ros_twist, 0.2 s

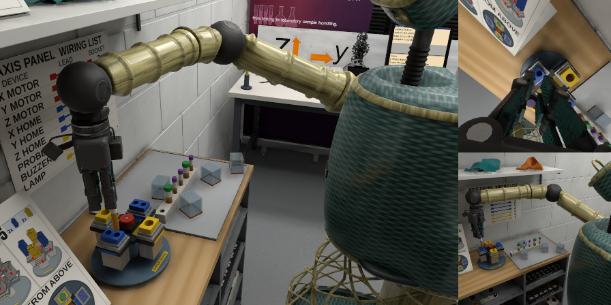R 650 400 225, 0 0 -100, 45 -89 0, 14. Camera 276 907 653, 20 -86 -48, -97 -24 3

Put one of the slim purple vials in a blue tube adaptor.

twist: {linear: {x: 0.001, y: -0.001, z: -0.014}, angular: {x: 0.00, y: 0.00, z: 0.00}}
gripper: {position: 0.009}
